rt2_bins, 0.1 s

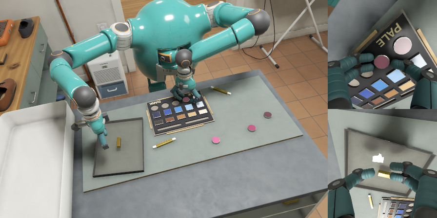R 554 -383 86, 0 0 -100, -99 -16 0, 27, tips 0 -23 129, 12 21 130, -12 22 130. L 388 -13 20, 1 0 -100, 70 71 0, 32, tips 0 25 129, 12 -24 130, -12 -24 130. Base. Camera 1187 -213 877, -67 8 -74, 22 97 -10

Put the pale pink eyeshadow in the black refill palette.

0 128 128 128 128 128 128 200 128 128 128 128 128 128 128 128 128 129 127 130 128 128 128 156 128 128 128 128 126 128 128 127 128 128 128 128
